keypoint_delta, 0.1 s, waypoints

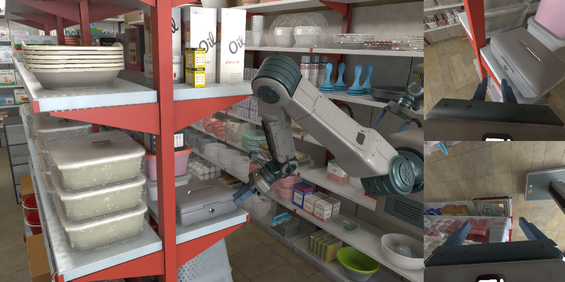R 820 370 1452, -43 90 6, 41 26 -87, 110. L 94 510 999, -73 68 3, 4 0 100, 30. Camera 1682, 0 29 96, 100 -2 0

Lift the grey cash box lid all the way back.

R500500500 L486564497468450514461450514
